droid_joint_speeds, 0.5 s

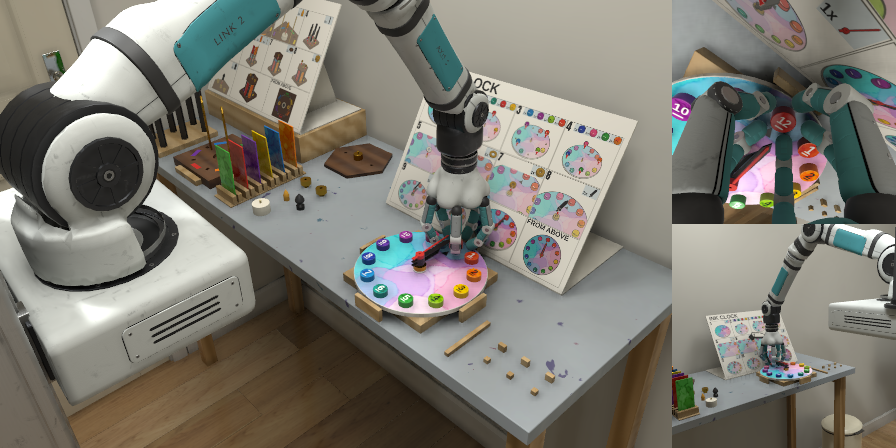R joints -6 60 84 -1 36 110, 654 62 42, 0 -1 -100, -23 -97 1, 35, tips 0 -26 146, 24 -8 146, 15 21 146, -15 21 146, -24 -8 146. Torso joints 812. Base. Camera -62 -584 721, 48 68 -55, 79 -61 -7

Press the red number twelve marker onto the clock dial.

[0.00, -0.09, 0.05, 0.02, 0.04, 0.15, 0.76, 0.000, 0.000, 0.000, 0.002, -0.001, 0.000, 0.001, 0.002, 0.001, 0.000, 0.000, 0.000, -0.002, -0.001, 0.001, 0.000, 0.000, 0.000, 0.000]
